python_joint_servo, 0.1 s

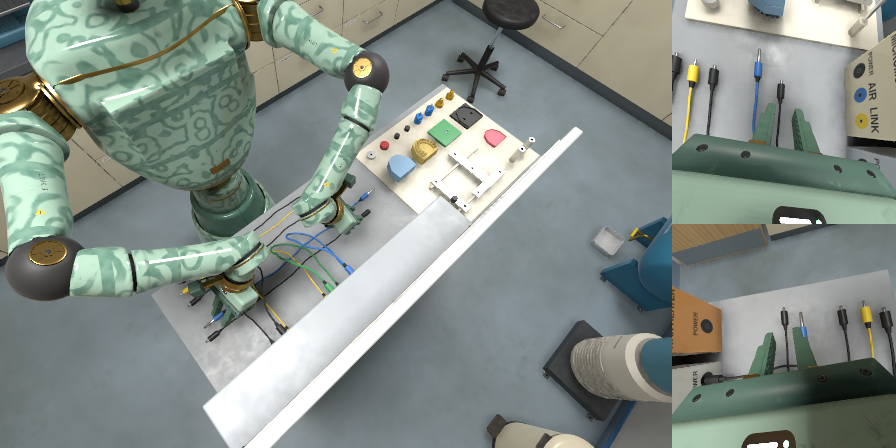R joints 99 20 -122 95 113 -113 20, 474 -222 75, 9 -59 -80, -99 -10 -4, 25. L joints 98 15 -123 90 114 -113 18, 480 196 65, 11 60 -79, 99 -13 3, 25. Torso joints 368. Base. Camera 718 -128 855, -29 31 -91, 67 75 4
right.servo_j([1.730, 0.354, -2.134, 1.658, 1.979, -1.979, 0.345])
right.gripper.move(0.025)
left.servo_j([1.703, 0.260, -2.143, 1.575, 1.982, -1.965, 0.317])
left.gripper.move(0.025)
torso.move(0.368)
base.move(0.000, 0.000, 0.000)

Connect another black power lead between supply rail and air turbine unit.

right.servo_j([1.663, 0.334, -2.128, 1.533, 2.001, -1.952, 0.314])
left.servo_j([1.666, 0.249, -2.148, 1.493, 2.033, -1.957, 0.324])
